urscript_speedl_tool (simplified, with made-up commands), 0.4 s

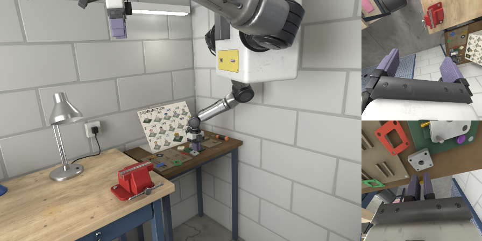R 59 572 1394, 0 100 0, 83 0 55, 11. L -197 -73 851, 0 100 0, -16 0 99, 94. Base. Camera 618, -2 27 96, 100 6 0

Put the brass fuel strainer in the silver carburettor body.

right: speedl(in_tool([0.179, 0.090, -0.100, 0.00, 0.00, 0.83]), a=5)
right: rq_move(233)
left: speedl(in_tool([0.000, 0.000, 0.000, 0.00, 0.00, 0.00]), a=5)
left: rq_move(0)
set_base([0.000, 0.000, 0.000])
